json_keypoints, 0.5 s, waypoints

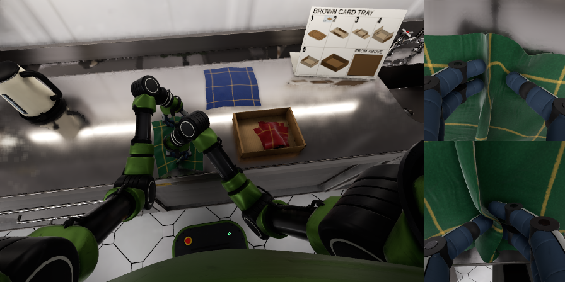R 434 66 18, 3 0 -100, 0 -100 0, 0, tips 0 -10 144, 12 2 147, -12 2 145. L 604 77 17, 0 1 -100, 5 -100 -1, 22, tips 0 21 145, 12 -17 146, -12 -18 147. Base. Camera 98 -9 728, 48 -7 -88, -15 -99 0
{"right": {"points": [430.0, 66.2, 138.4, 434.1, 76.2, 18.5, 434.2, 56.2, 18.5], "thumb": [0.0, -9.6, 144.2], "index": [11.5, 2.4, 147.1], "middle": [-11.5, 1.9, 145.0]}, "left": {"points": [603.8, 75.8, 136.9, 605.0, 56.0, 16.7, 602.9, 97.8, 17.1], "thumb": [0.0, 21.0, 144.9], "index": [11.5, -17.4, 146.5], "middle": [-11.5, -18.4, 146.6]}, "base": [0.0, 0.0, 0.000]}

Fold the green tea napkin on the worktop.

{"right": {"points": [430.3, 66.3, 138.1, 434.4, 76.3, 18.2, 434.5, 56.3, 18.2], "thumb": [0.0, 18.7, 126.8], "index": [11.5, -22.2, 132.4], "middle": [-11.5, -17.7, 133.2]}, "left": {"points": [603.2, 75.1, 134.1, 603.7, 62.9, 13.9, 602.3, 90.1, 14.2], "thumb": [0.0, 14.6, 145.4], "index": [11.5, -8.1, 146.4], "middle": [-11.5, -9.5, 146.5]}, "base": [-0.1, 0.0, 0.000]}
